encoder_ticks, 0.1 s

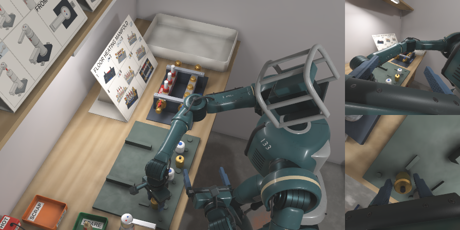R joints 85 -10 -94 59 -93 84 29, 474 117 841, 0 0 -100, 65 -76 -1, 52. L joints 12 38 22 137 -64 73 -31, 321 160 1113, 23 -97 -7, -97 -22 -12, 110. Torso joints 333. Base. Camera 431 953 2241, 0 -68 -74, -100 -5 4
3012,1934,977,2717,995,3008,2377,52,2184,2483,2293,3609,1324,2873,1692,110,333,0,0,2048

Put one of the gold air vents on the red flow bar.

3012,1936,977,2719,995,3008,2377,12,2184,2483,2293,3609,1324,2873,1692,110,333,0,0,2048
